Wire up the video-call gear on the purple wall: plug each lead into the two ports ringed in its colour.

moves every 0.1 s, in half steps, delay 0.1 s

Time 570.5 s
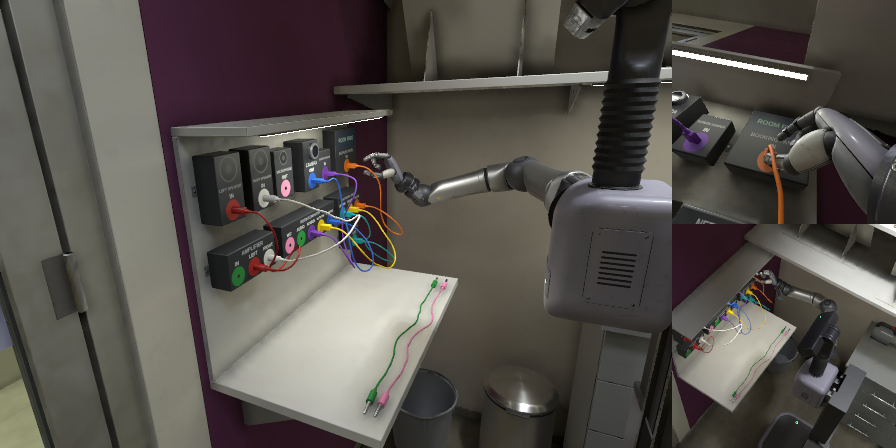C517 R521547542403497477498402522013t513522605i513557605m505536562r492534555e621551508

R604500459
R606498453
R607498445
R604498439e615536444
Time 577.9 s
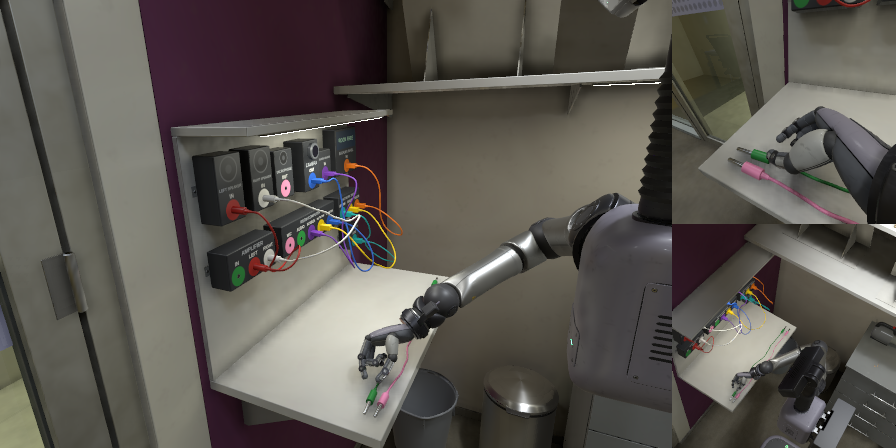C517 R510626410468564430409501542006t513527604i513554605m505536561r492534555e612578459

R491522485
R491514493i499505501
R490506499500500500500
R490504501t499499500
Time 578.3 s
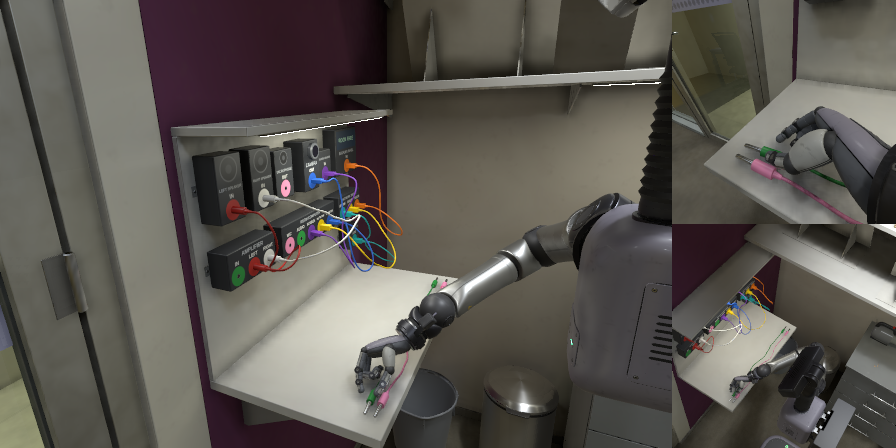C517 R509630407470565430408500539009t513524605i513555605m505536562r492534556e609582458

R496506500
R502508496
R504510496
R504512496t498501499
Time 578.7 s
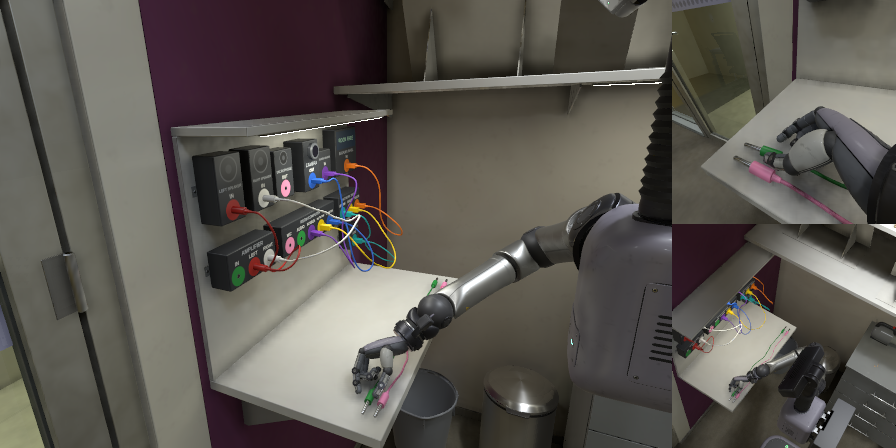C517 R508630407470564430408501539012t514522605i513555605m505536562r492534556e608582458

Rt499501500
hold
R500504498
Rt499504500i500496500
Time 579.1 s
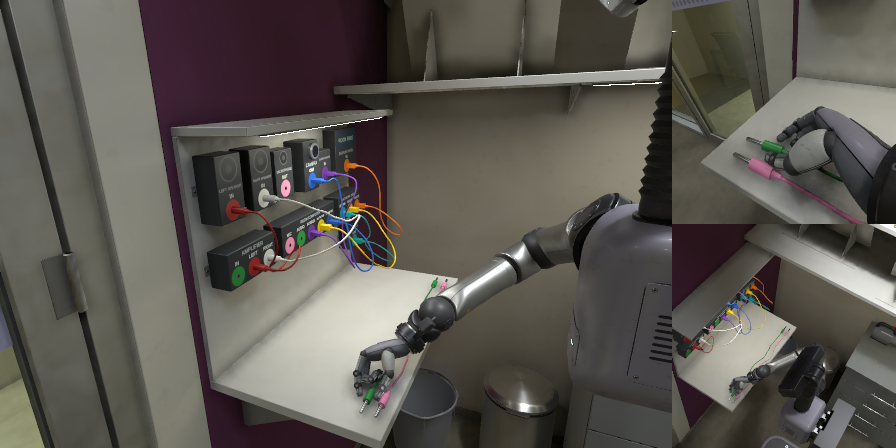C517 R508631407470564430408500539010t513523604i513556605m505536562r492534556e609583457

Rt499505500
Ri500495500
Rt499505500i500495500
Rt499505500i500494500
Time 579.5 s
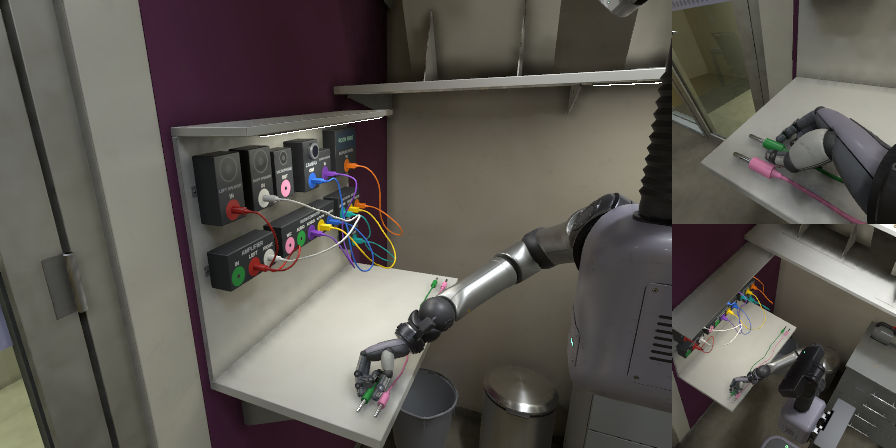C517 R508631407470564430408500539006t513527605i513553606m505536562r492534556e609583457

Rt499501500i501494500
Rt499506498i501493498r500500499
Rt500512496i502488496m500500498r500500498
Rt500516495i502485494m500500497r500500497
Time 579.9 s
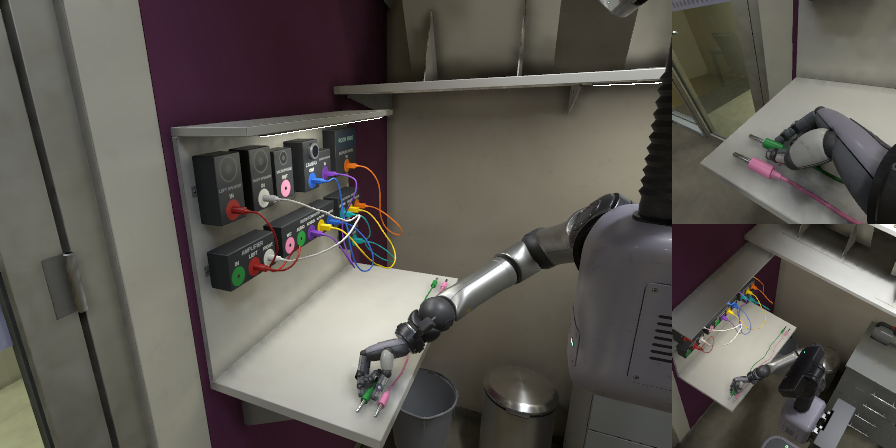C517 R508631407470564430408500539004t514528605i513551606m505536562r492534556e609583457

R500496498
R500486498i502486495m500500497r500500498e506498501
R500472498r500500498
R500460498t501513496i502488496m500500497r500500498
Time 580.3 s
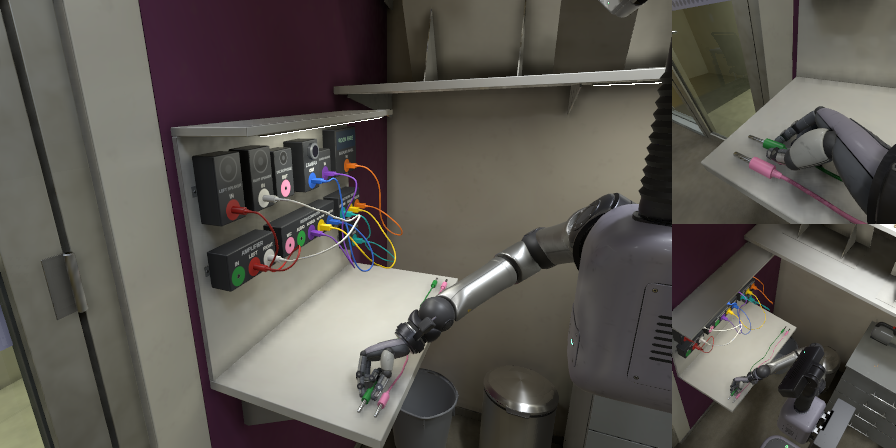C517 R508631407470565430408500539002t513529605i513550606m505537559r492534553e609583457

R500464498t501509497i502491497r500500498
Rt500508498i501492498m500500497r500500498
Rr500501499
Rt501508498m500500499
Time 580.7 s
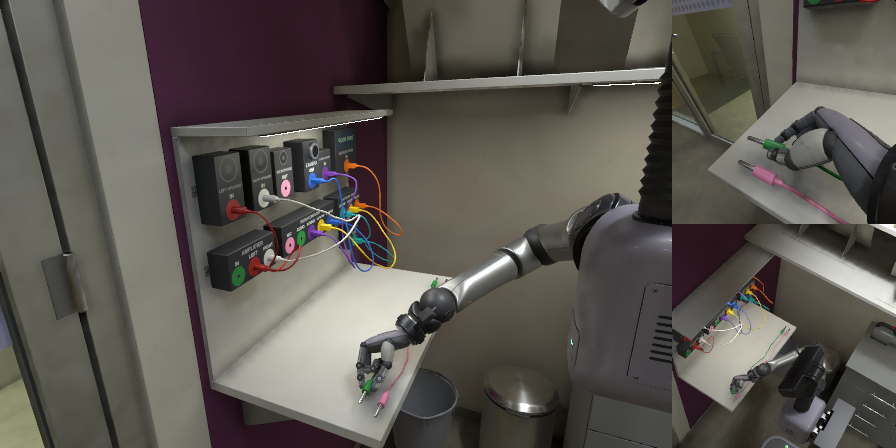C517 R509626407470564430408501539003t512529605i513550606m505537556r492534550e610581458

hold
hold
R496480500508504503500t502510497i502490497
R494460501516510505500r500501499
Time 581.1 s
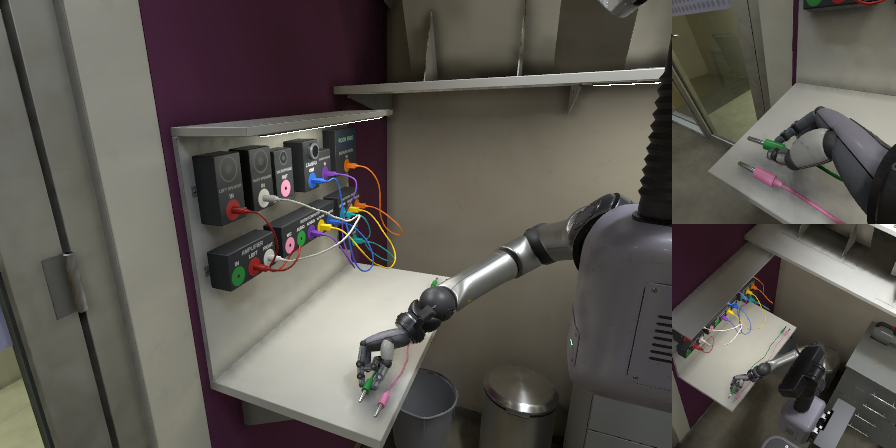C517 R509626407470564430408501539003t512528605i513550606m505537555r492535550e610580458

R484444501525516510500t501510497
R476440500531522515500m500501499
R466442497537526517500r500500499
R460444497538530519500
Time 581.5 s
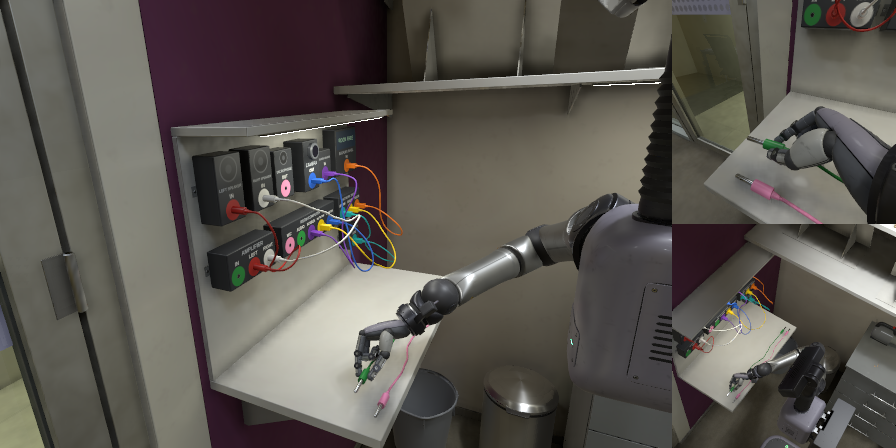C517 R507620407464570439411493545003t512529605i514550606m505537555r492536549e610582458

R458448496538532521500
R458448496538532523500
R460448499536534523500
R462448501536534523500
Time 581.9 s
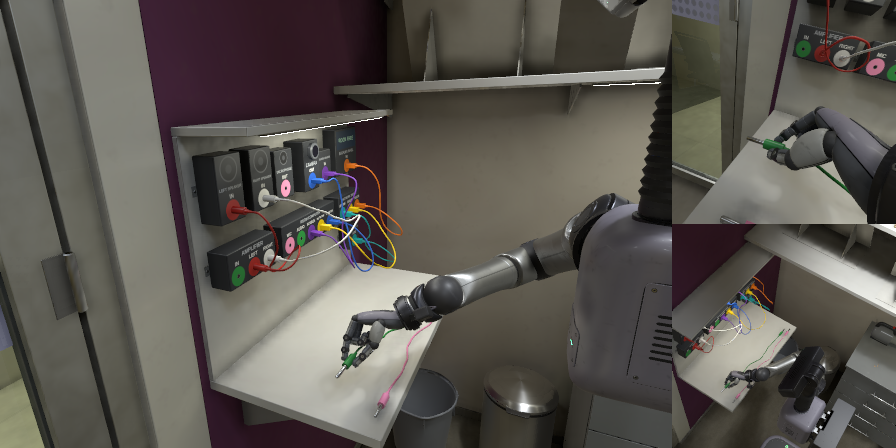C517 R500612408448576460420474554003t512529605i514550606m505538554r492535548e605589454

R462450503534536523500
R461450505534536523500
R461452507532538523500
R461454507530540521500
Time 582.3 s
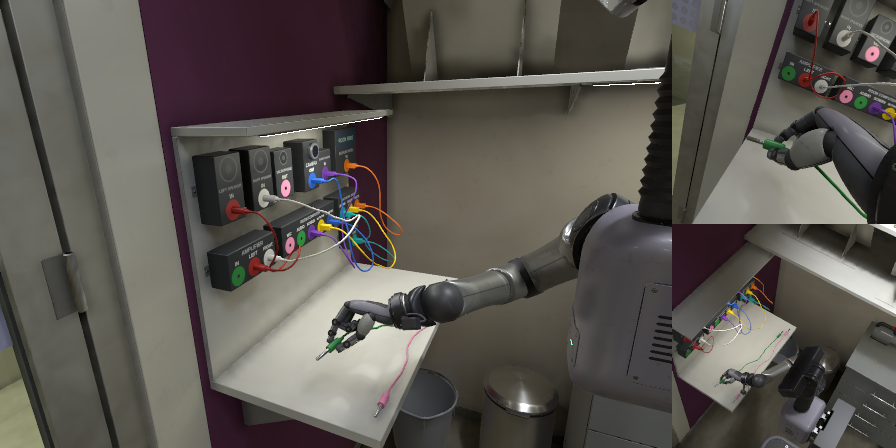C517 R493603410432573488437452562003t512529605i514550606m505538554r492535548e593598447

R461454507530542521500
R461456507528542520500
R461456505529542518500e424524445
R461460505527544516500e425518443
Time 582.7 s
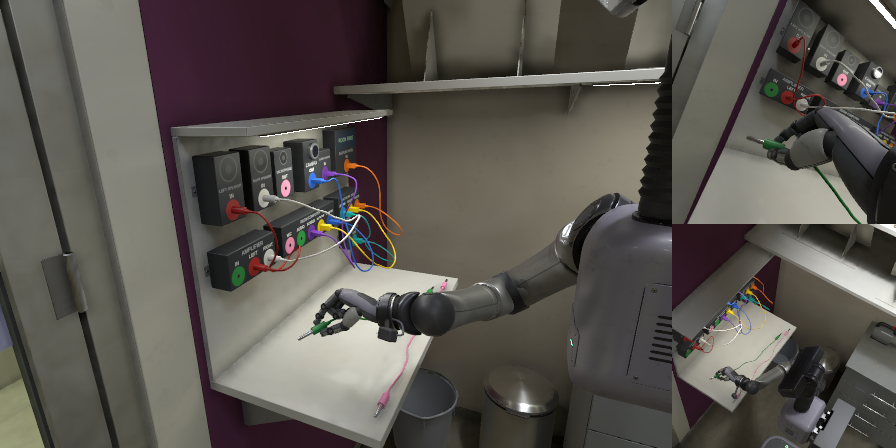C517 R488597412426566511455438564003t512529605i514550606m505538554r492535548e585602442

R462460503527544514500e423512441
R462462501527544514500t502510497e423506441
R462462499529544513500e425504435
R462464499529544513500e427498436
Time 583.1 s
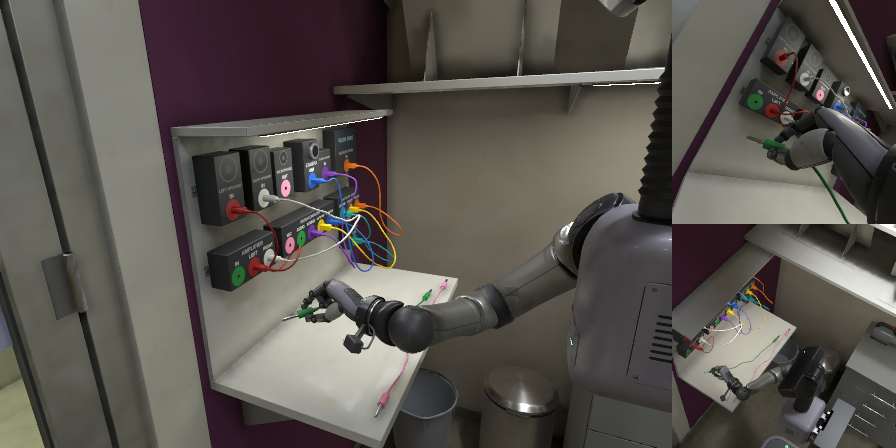C517 R482591414426556537475426563003t512529605i514550606m505538554r492535548e573604433

R462466499529544511500
R460466499529544511500
R458468500529544509500
R456470502529544509500
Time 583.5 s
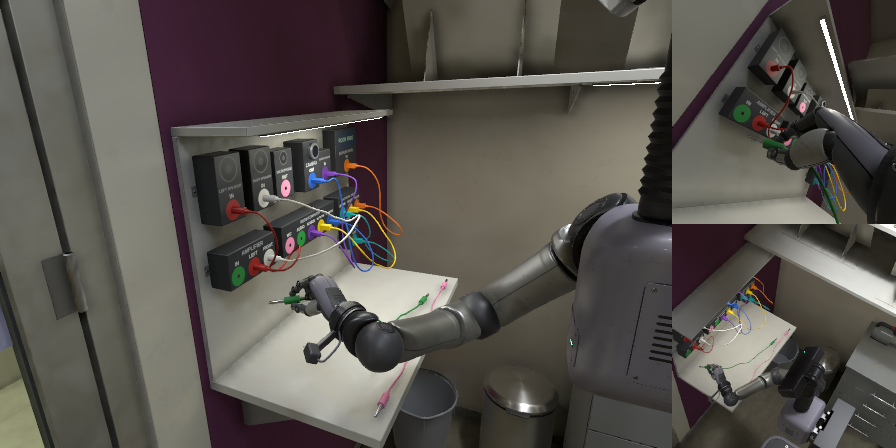C517 R476585415435544561494416554003t513529605i514550606m505538554r492535548e562603424

R451474506529542509500
R451478508528538506500
R455484510524532506500
R463490509520526504500i501489496
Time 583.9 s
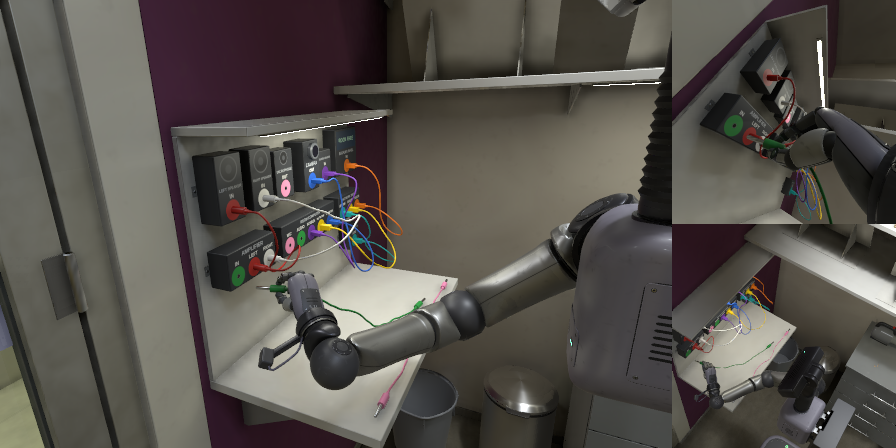C517 R469581416449531580509409540003t513529605i514550606m505538554r492535548e551597415

R475494508514518503500m500500499
Rt502510497
R496498502i502490497
hold
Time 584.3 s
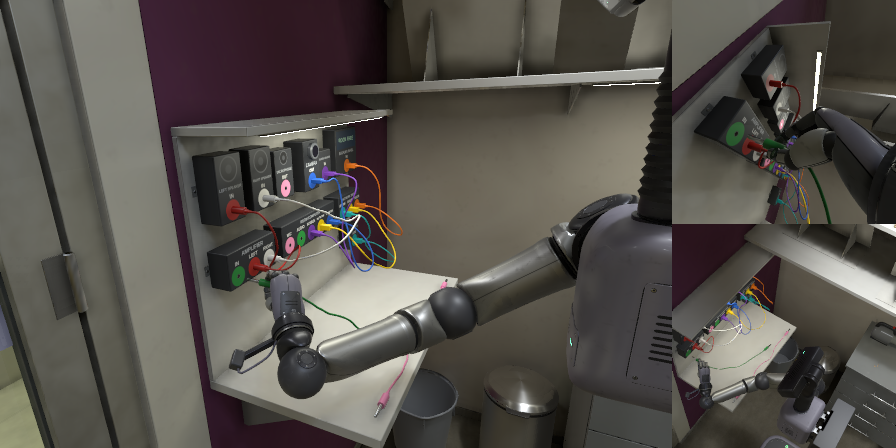C517 R464580418459522588515406531003t513528605i513550606m505538554r492535548e546593409

hold
hold
hold
R490498503498506496500
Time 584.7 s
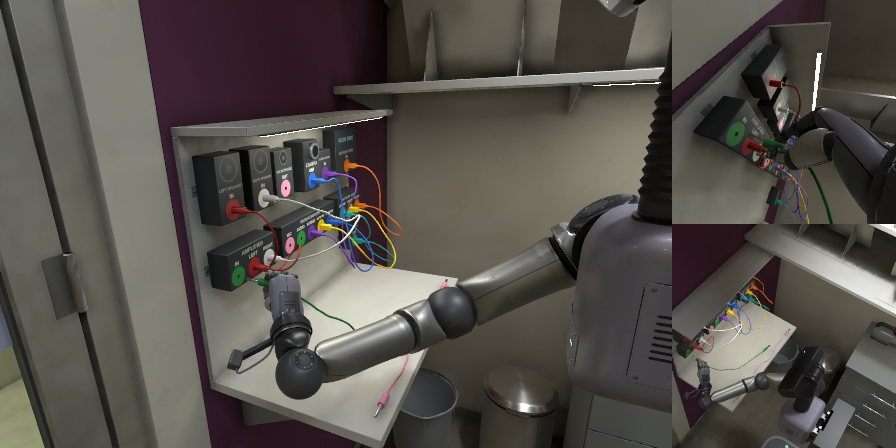C517 R464580418459522589515406530003t514529605i514550606m505538554r492535548e545592409

R481498506497512494500
R475498510497512494500
R477498510
R481498510
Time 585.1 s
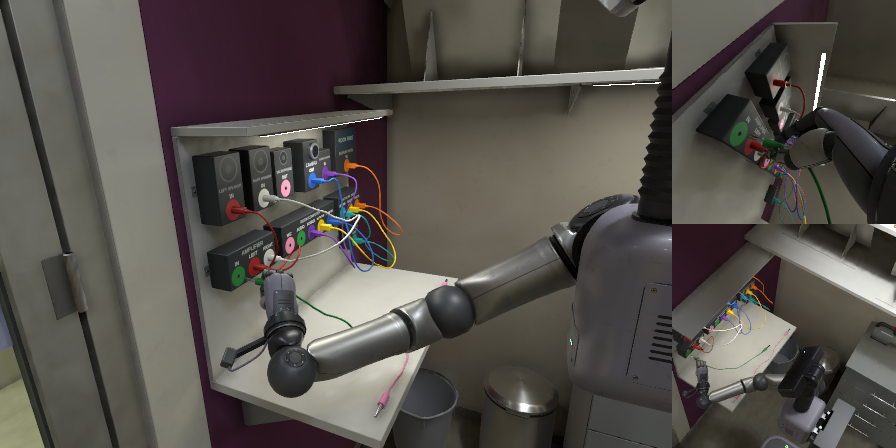C517 R462580419463524590514406531003t514529605i514550606m505538554r492535548e543590406

R487496511
R491498509
R493498507
R494498503
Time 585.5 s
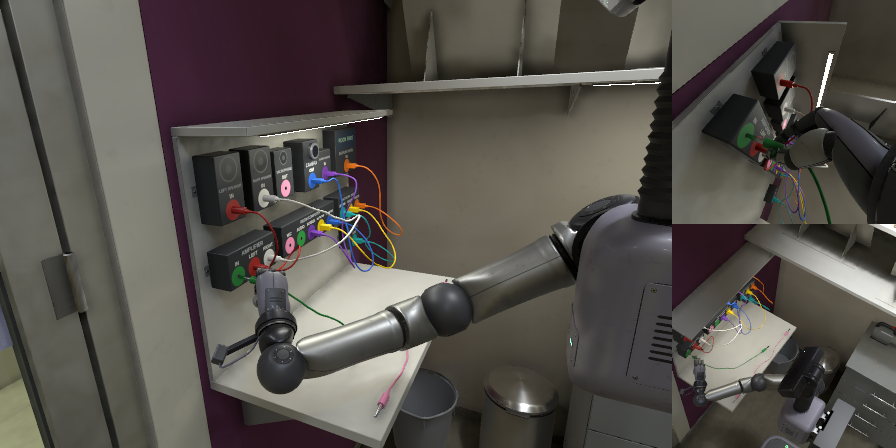C517 R460579421465525590514406531003t514529605i514550606m505538554r492535548e542588404

R494498503
hold
R496498500
hold
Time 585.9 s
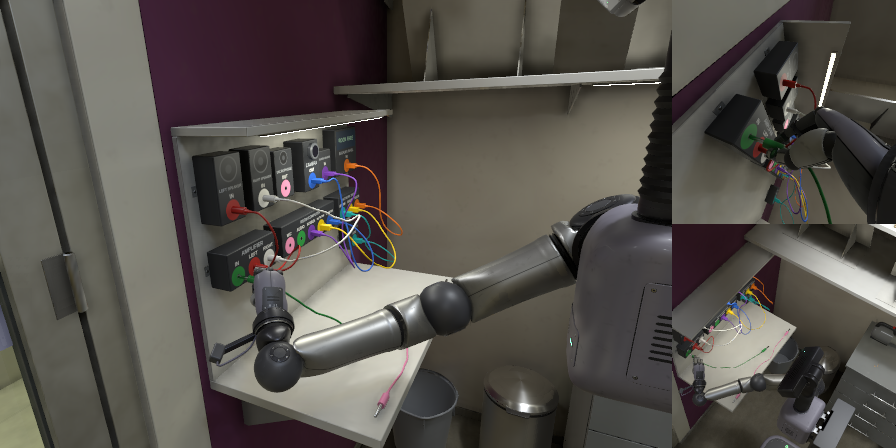C517 R458579421465525590514406531003t514528605i514550606m505538554r492535548e541587404

R500498498
hold
hold
hold
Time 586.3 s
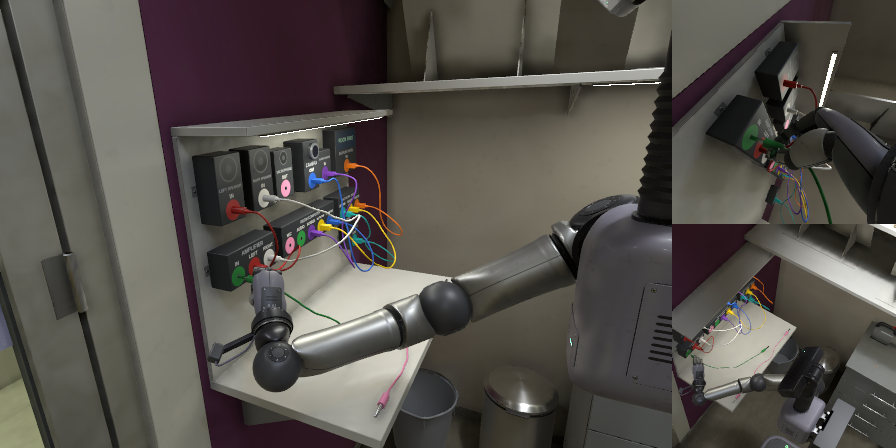C517 R458579421465525590514406531003t514528605i514550606m505538554r492535548e541587404

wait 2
R504498498
hold
Rt500510497m500500501
hold
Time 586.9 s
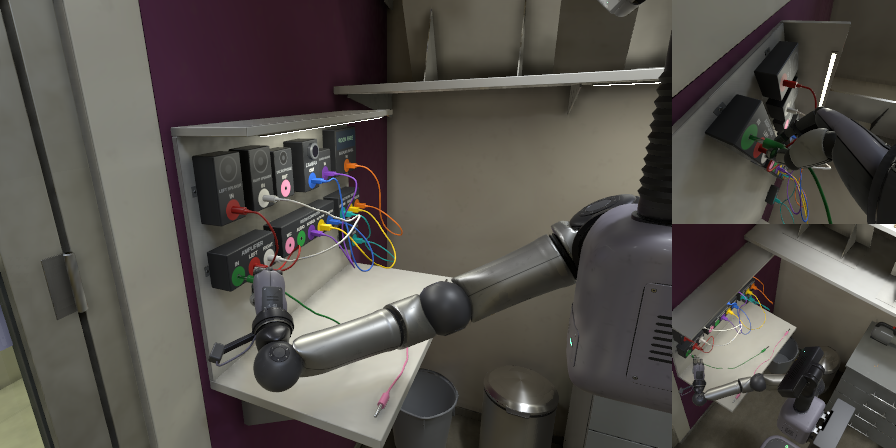C517 R458579421465525590514406531003t514528605i514550606m505538554r492535548e541587404

hold
R496500502t501514496i502485495
R490500505t502518494i503481493m500500499
R483500509t502519493i503481492r500501499
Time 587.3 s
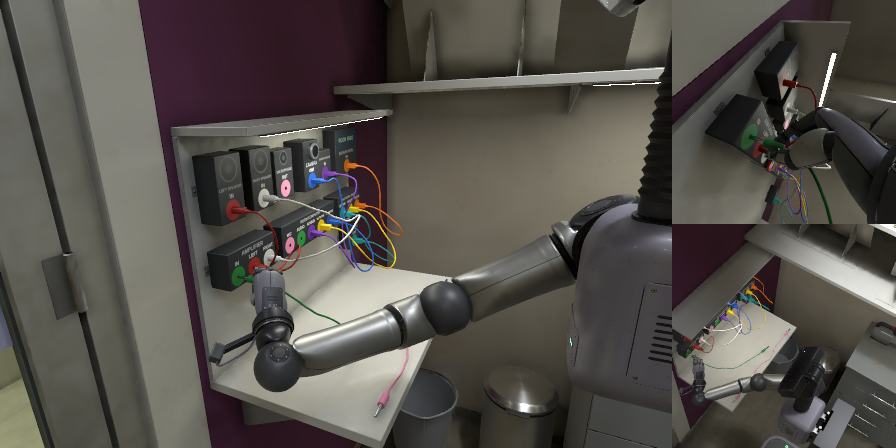C517 R458580422465525590514406531003t513529605i514550606m505538554r492535548e541587404

R481500508
R479504510t502522491i496478489m500500499
R481504510t503522490i494484492
hold
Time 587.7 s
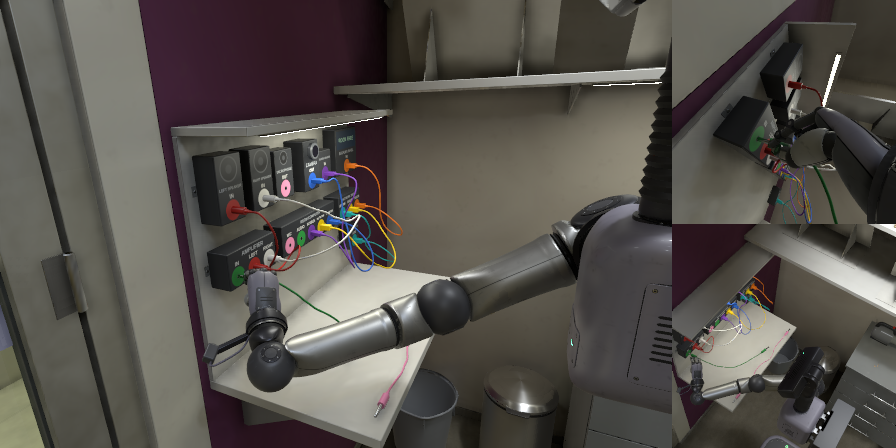C517 R455580422465525590514406531000t508538602i516537602m505538553r492536547e539584401

R495496512t506516493i501490494m500500501
Rr500499501
hold
Rm500499501
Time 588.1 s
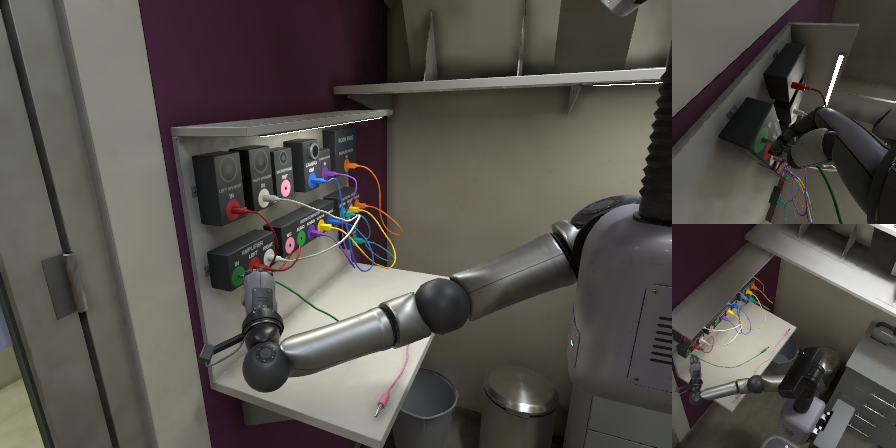C517 R454580422465525590513406531000t507538602i516536601m505538554r492536548e538583400

R501496510500500500500r500500501
hold
Rm500500501
R503496510t507515493i502491495
R505494508t507514493
R507492507i503492496
R508492505t506507497i502499499m500500501r500499501
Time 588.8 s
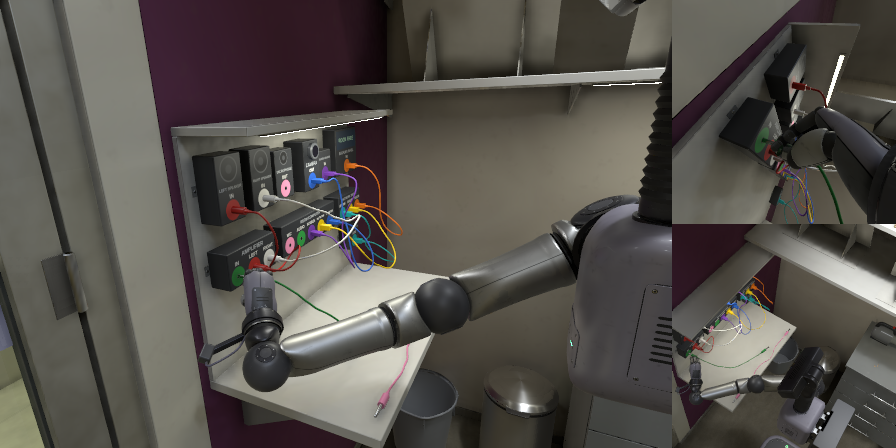C517 R454580422464525590513406531000t507538601i516536601m505537555r492536549e539584400

Rt505495501i500511503m500499504r500499504
Rt504486503i499519505m500500505r500499505
Rt504485503i499519505m500500505r500500505
Ri499519505m500500504r500499503
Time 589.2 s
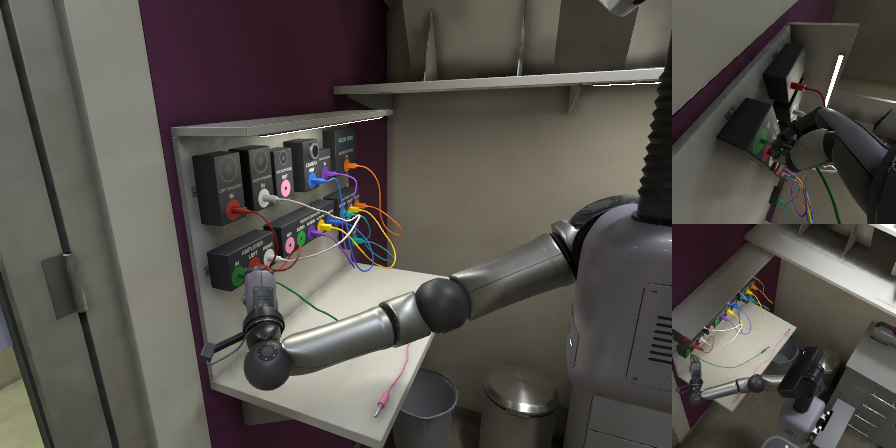C517 R454580422464525590513406531000t510530603i516540602m505537559r492534553e539584401

Rt501495500i498520504
Rt500499500i497520504
R507498511t500501500i496521504
R515496507i495522504e509516509
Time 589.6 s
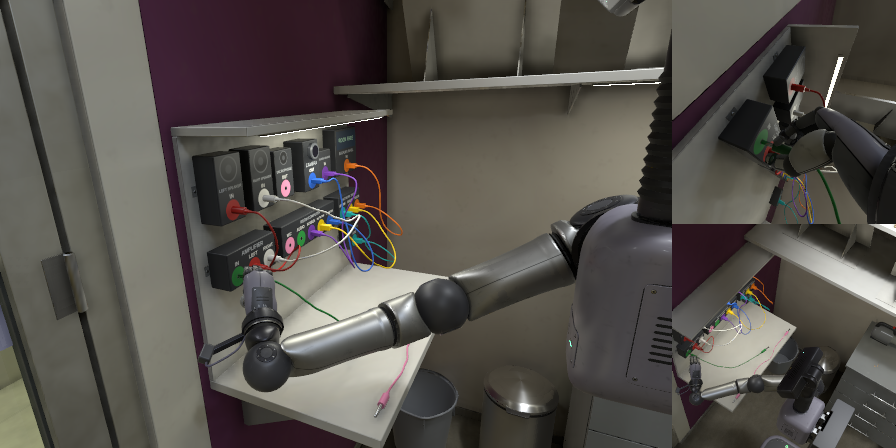C517 R454580422464525590513406531007t512522604i515546603m505536562r492534555e539584400

R524498500t501501500i496508501
R529498488t501501500i500494499
R529498484i501490499
R525500488
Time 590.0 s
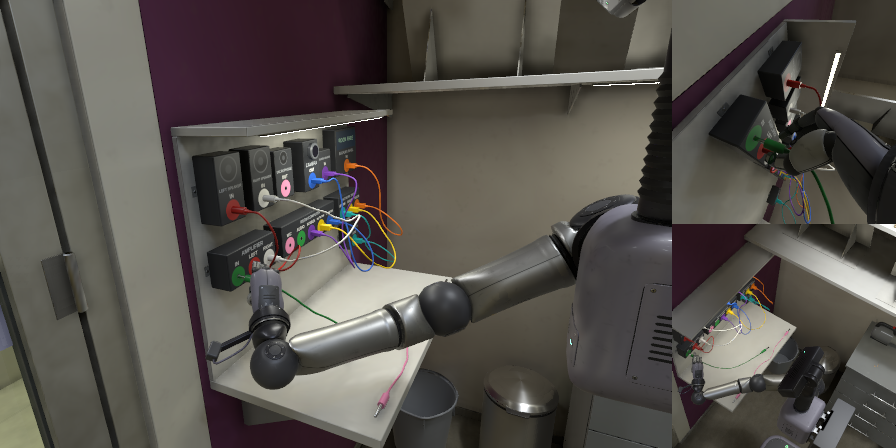C517 R457580422465525590513406531013t512523604i512560606m505536562r492533555e540587403

hold
hold
Rt500503500i501495500
Rt500504500i501494500
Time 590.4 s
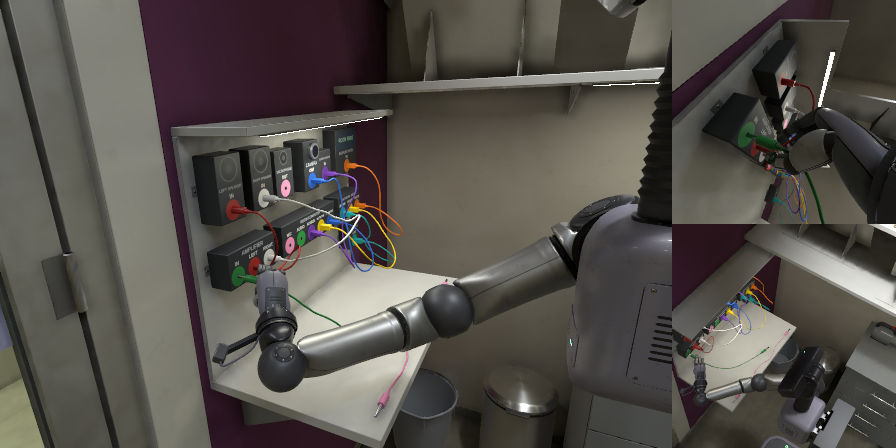C517 R460580421465525590513406531009t513524604i513555606m505536562r492533555e542589405

Rt500504500i501494500
Rt500504500i500494500
R500498498t500505500i500499500
Rt500507498i501491497m500500499
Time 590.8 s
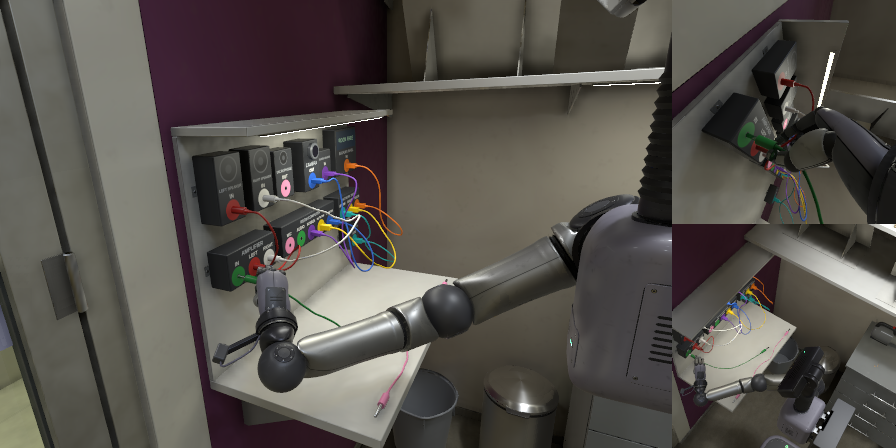C517 R460580421465525590513406531004t512527605i513551606m505536562r492533555e542589405

Rt502514495i503484493m500500497r500500498
Rt503520491i505477489
Ri504479490m500500497r500500497
R498498500t504520492i504480491m500500497
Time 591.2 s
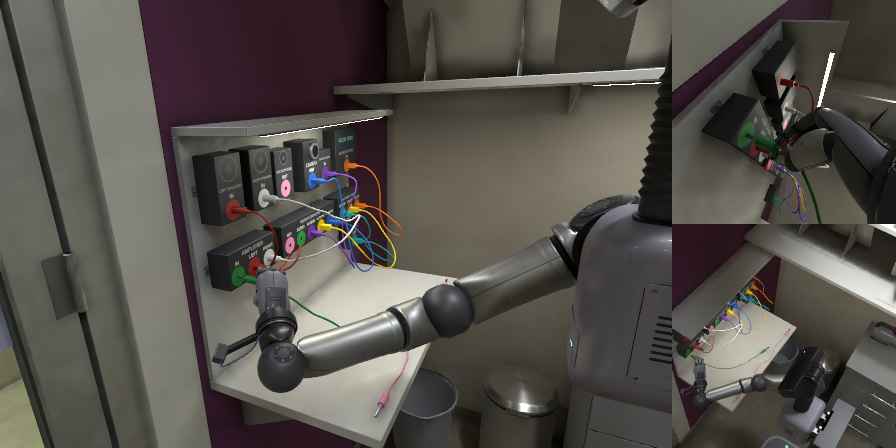C517 R460579421465525590514406531000t511530604i513548605m505536560r492534553e542589404

R494500503i504480491r500500498
R481502510m500500497r500500498
R468506517
R458508525i504480491m500500497r500500498
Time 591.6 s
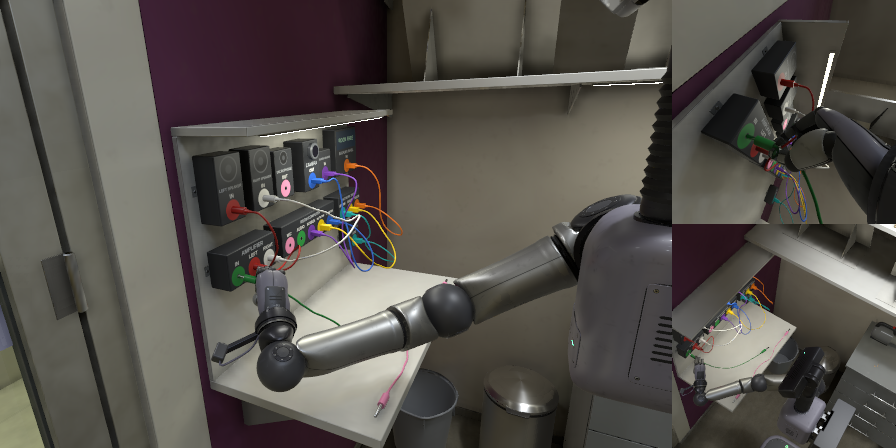C517 R459579422465525590514406531000t512530604i513547605m505537557r492534551e542588404

R456510526
R460512525t506518493m500500498r500501498
hold
hold
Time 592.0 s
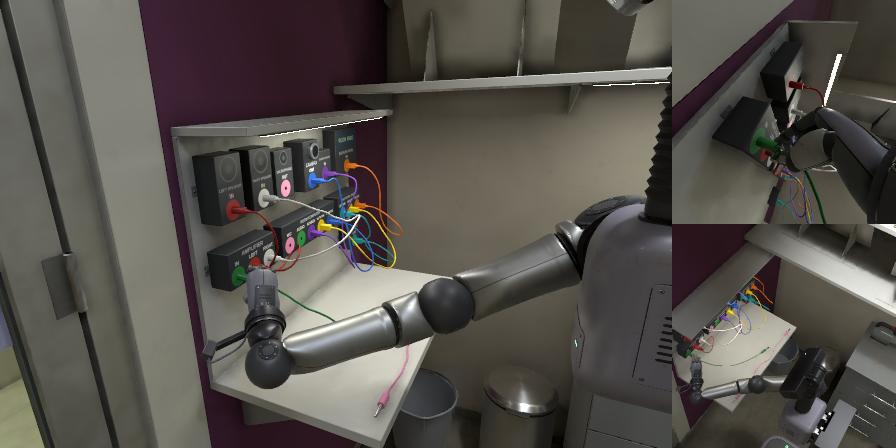C517 R455579423465524591515406531000t508531603i513549606m506537554r492534549e539584399

Rm500501499r500501499
hold
R485510515
hold
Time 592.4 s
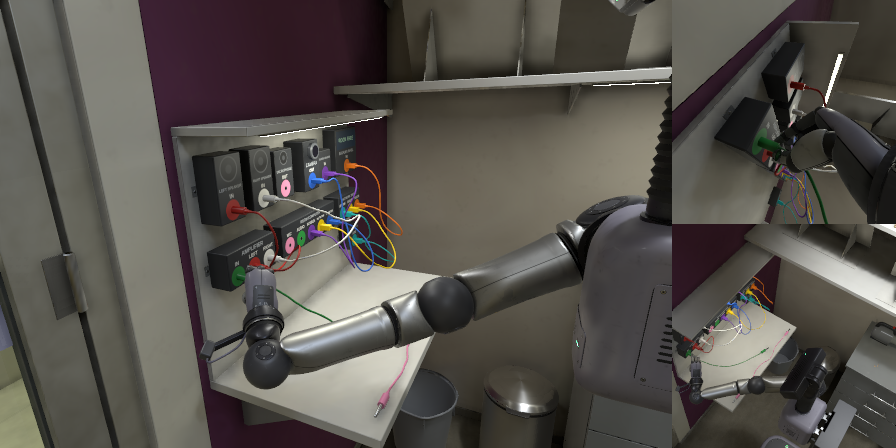C517 R454579423465524590514406531000t506532603i513549606m506538553r492536547e538582398

Rr500501499
hold
R480510518
R476510520
R476510520
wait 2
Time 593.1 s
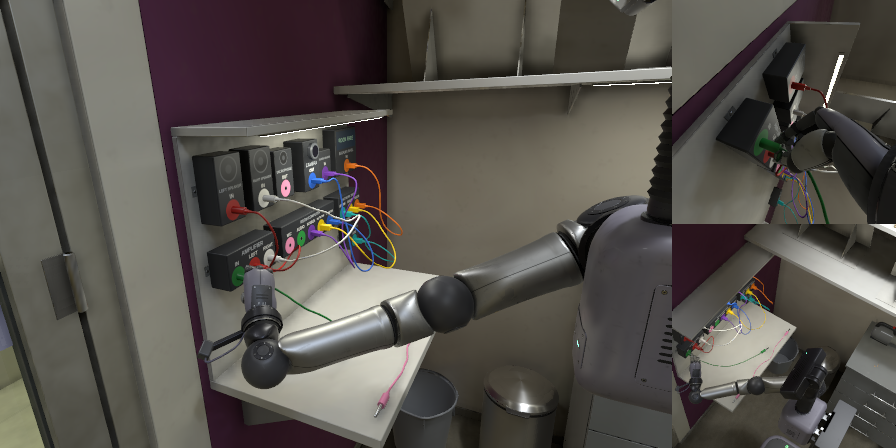C517 R454579423465524591515406531000t503532602i513549606m506538553r492536547e537581397

hold
hold
R493506509
R504502498t509513496i503483493
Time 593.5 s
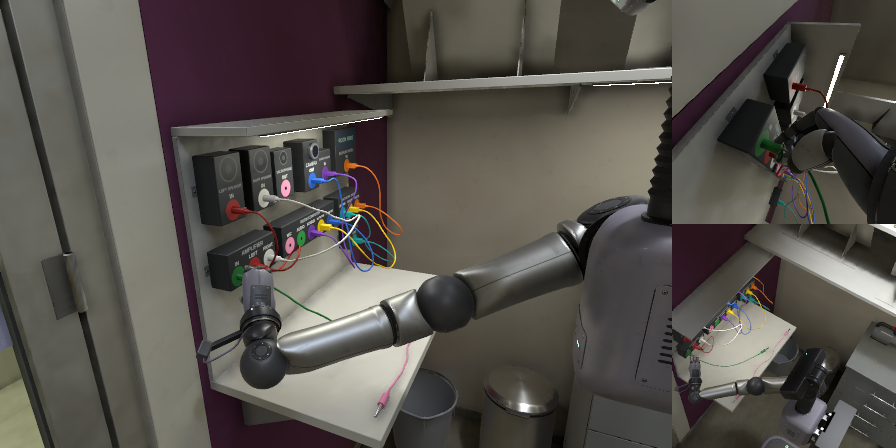C517 R453579423465524590515406531000t502533602i513549606m506538553r492536547e537581396

R506502499t503504499i501494498
R504502498t500499500i500501500
Rt499498500i500502500
Rt500496500i500502500
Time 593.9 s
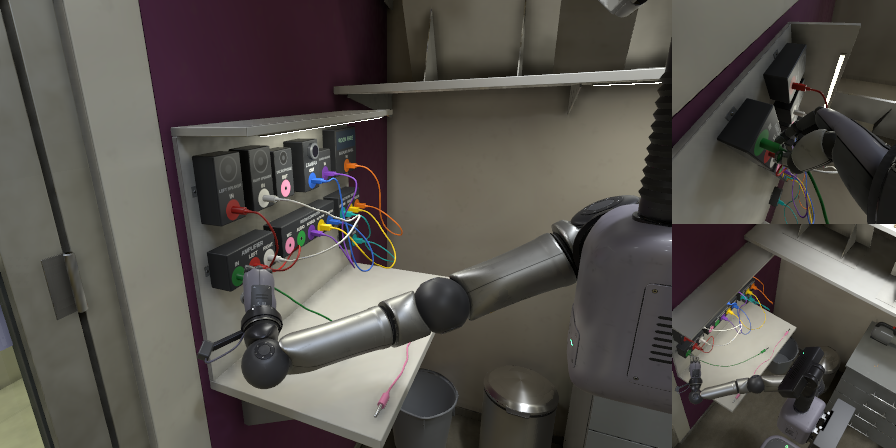C517 R454579423465525590514406531000t503532602i513551606m506538553r492536547e538583399

Rt500495500i500503499
Rt505492501i500507499m500498503r500499504
Rt507493502m500499503
R502498498t508495502i500504500m500499506r500499504
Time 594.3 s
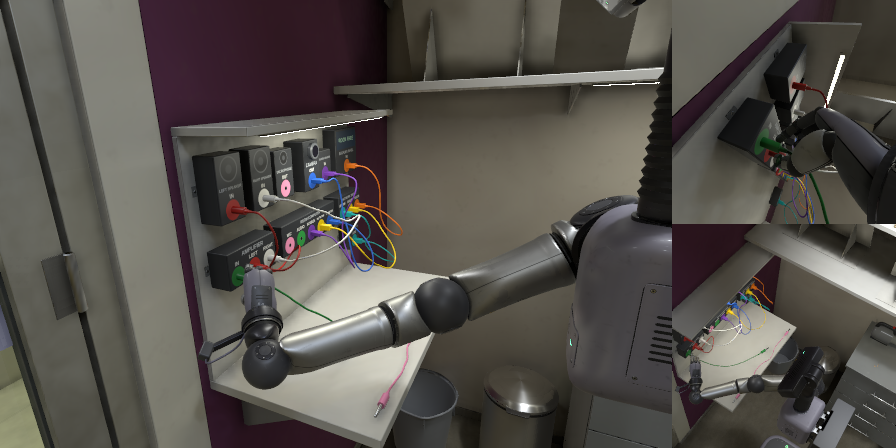C517 R454580423465525590513406531007t503527602i513555605m506537554r492536547e538583400

Ri499500500m500500505r500499504
R504498496t504499501i500499500m500500505r500499504
R509498491m500500502r500499504
R514496481500498500500i500499500m500500502
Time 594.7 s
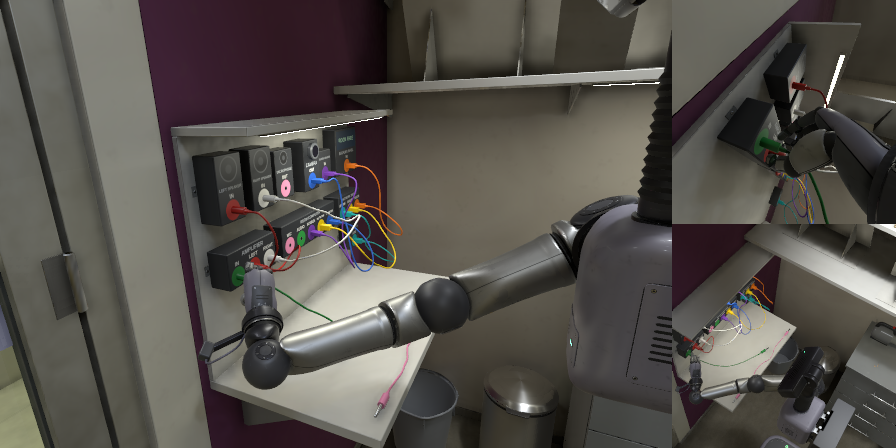C517 R454580423465525590513406531013t511522604i513558605m506536560r492534553e538584400

R521496470502492502500
R528496458504486504500e524538526
R536496453505478506500e535548537
R544496450507472509500t500495500i500504500
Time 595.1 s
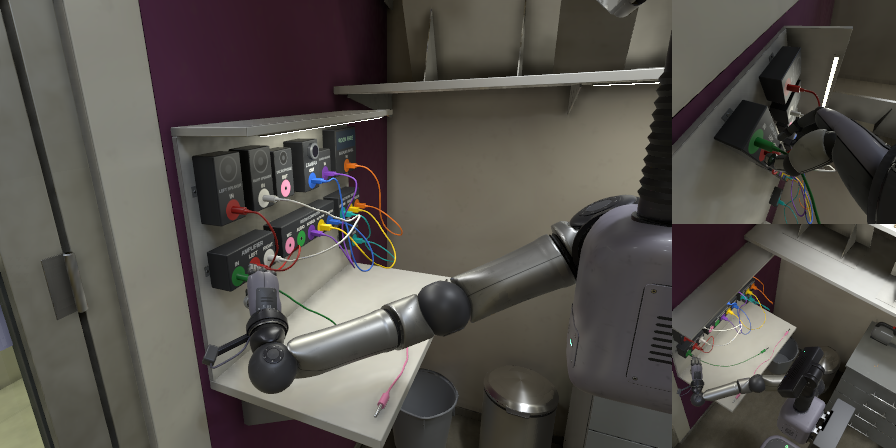C517 R456579419462524589513406531013t512521605i513558605m506536562r492534555e540587402

R556498453509466511500t500492500i500508500
R564500457511462513500t500492500
R575502464511456513500
R583502473511452515500
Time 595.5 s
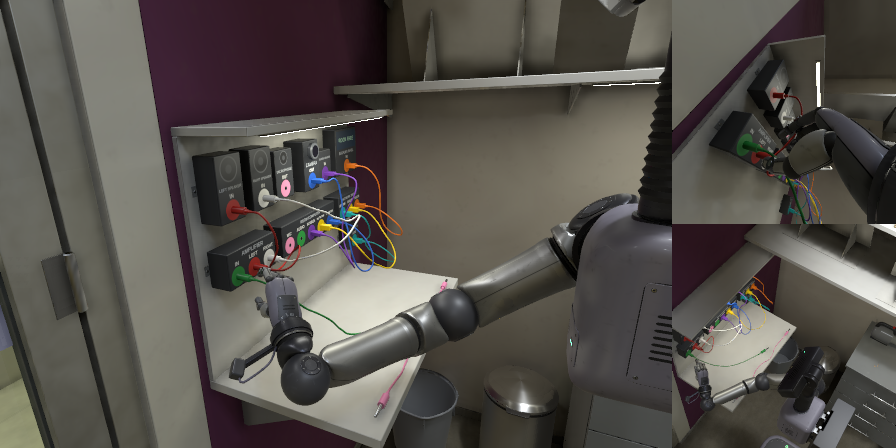C517 R463579412447519583513405530023t512515605i513564605m506536562r492534555e547594410

R590502484513450515500e588534600
R595500496513450515500
R597500510513450515500
R598496522513450515500
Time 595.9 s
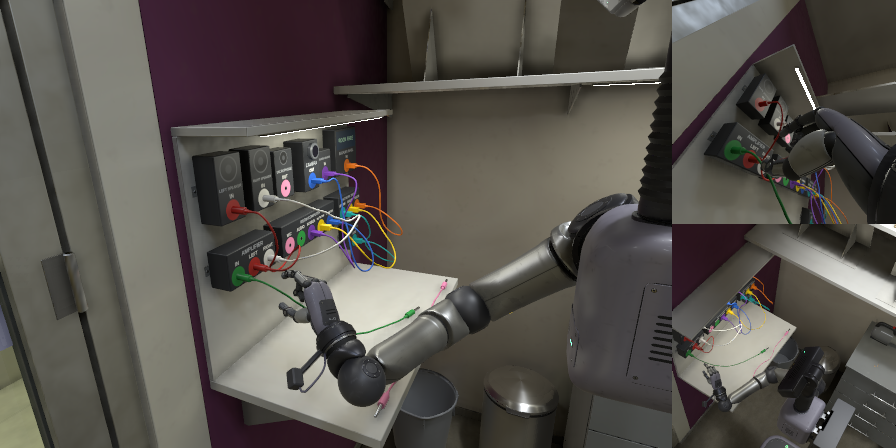C517 R475579409426509567513405527025t512513605i513566605m506536562r492534555e560600425

R601496539513450515500
R602492555513448515500
R602488573513448513500e647428613
R601484587515450511500e656410602
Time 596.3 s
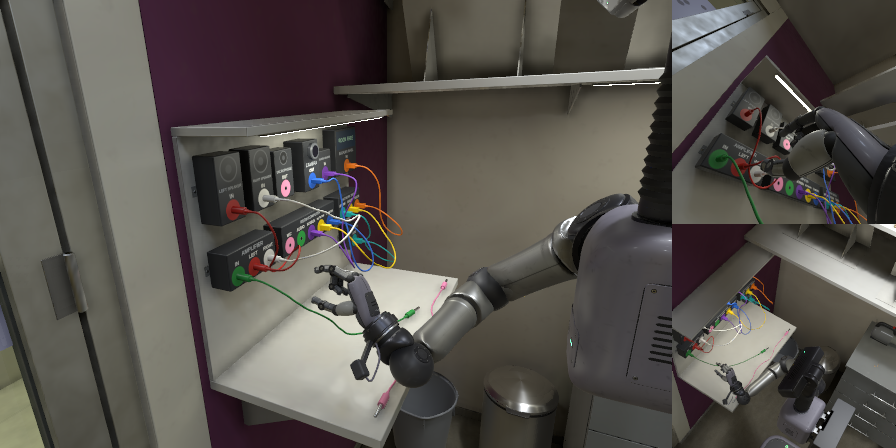C517 R489578413411499545514404524026t512513605i513566605m506536562r492534555e577597443

R600480597518452506500e663390586
R600476603520454502500e663374566
R601472605522454496500
R603470607525456492500
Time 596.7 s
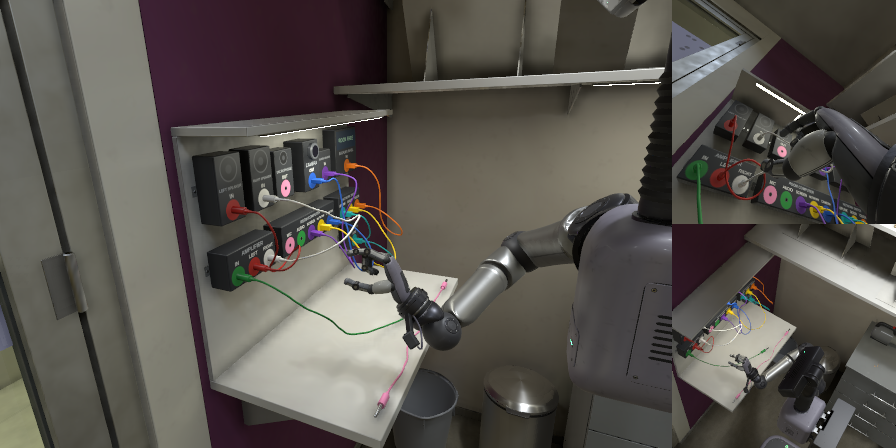C517 R504576427402492520512403519026t512513605i513566605m506536562r492534555e601582458

R601468613527458488500
R592466620527460486500
R567468630523468488500
R541468634517476489500
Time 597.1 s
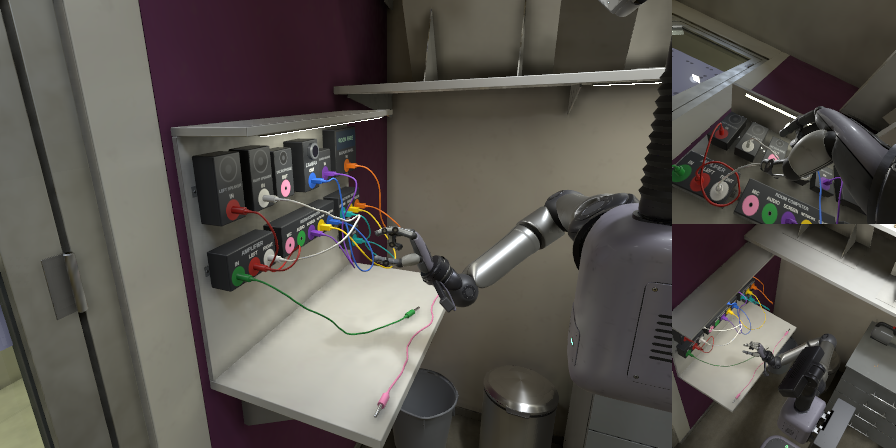C517 R520571443400495496505400508026t512513605i513566605m506536562r492534555e624561460

R504474621
R478478598
R472486564
R479490534
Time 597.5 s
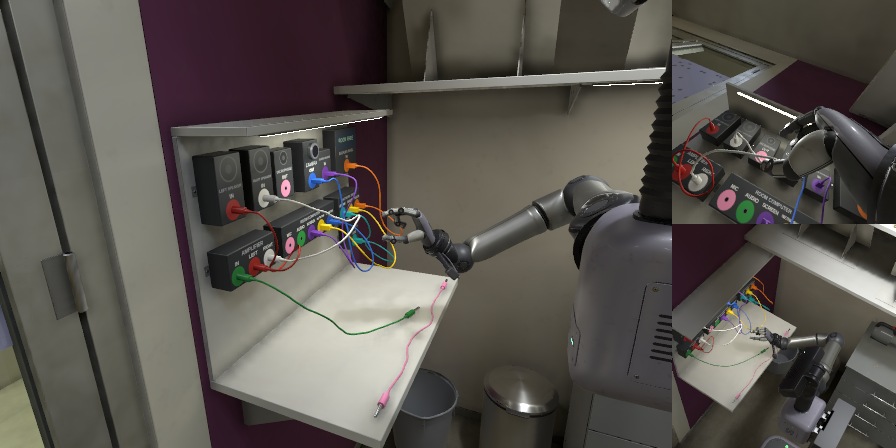C517 R523567462401500486500400500026t512513605i513566605m506536562r492534555e629555459

R491496513500500500500
hold
hold
hold
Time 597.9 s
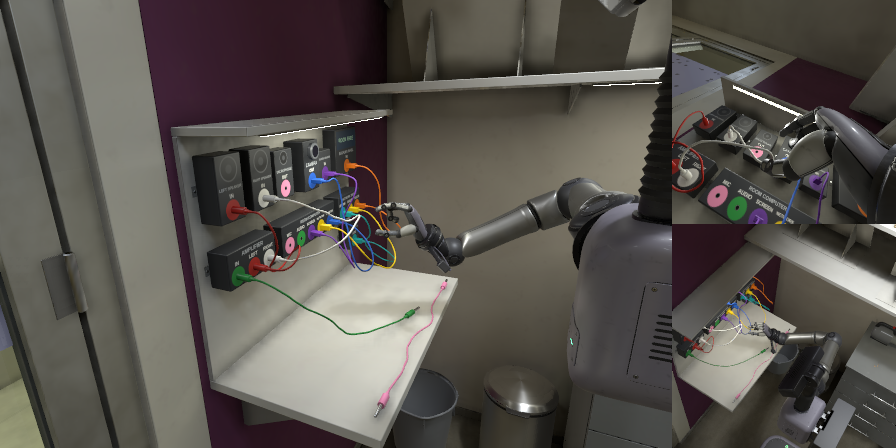C517 R521566466401500485500400500026t512513605i513566605m506536562r492534555e627556459

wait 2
R496500496
hold
R496500496
hold
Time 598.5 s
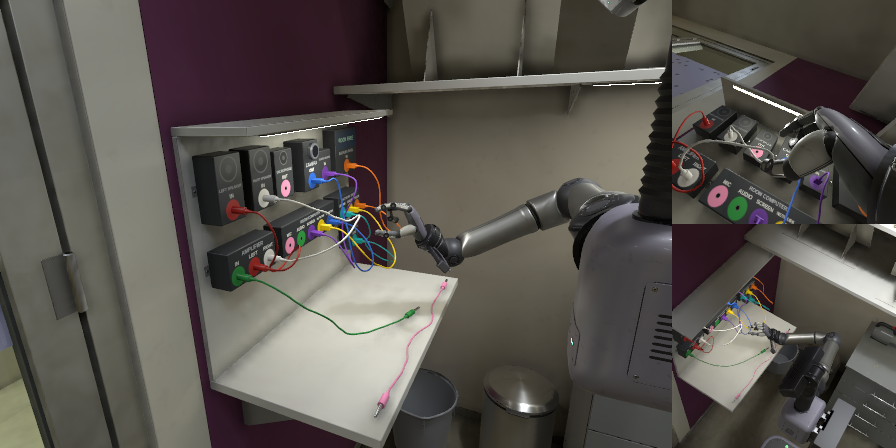C517 R520566466401500485500400500026t512513605i513566605m506536562r492534555e627556460

hold
R476496502t500505500i500495500
R453496504
R435494507t500503500i500499500
R431496506t501507499i501495499m500500499r500500499
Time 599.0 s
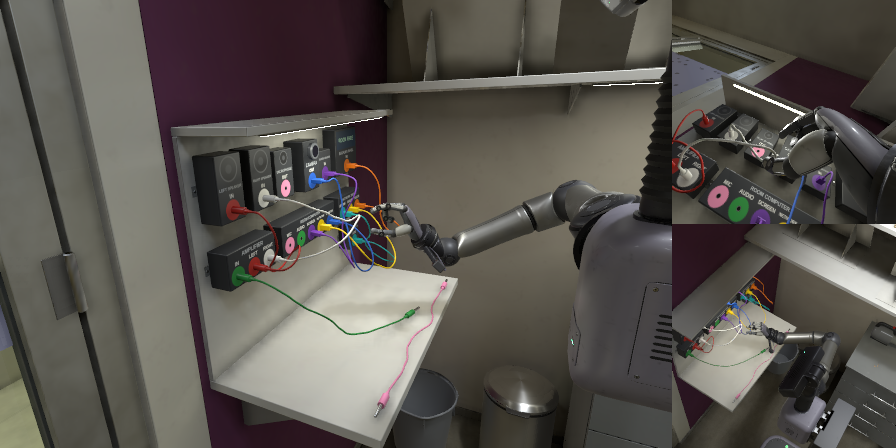C517 R517566466401500485500400500020t512517605i513562605m506536562r492534555e625557460

R440496503t500502500i500497500m500501500r499500500
R452496498t501506499i501493499m500500499r500500499
R468496497t500498500i500501500m500500501r500500501e480520502
Re488516501
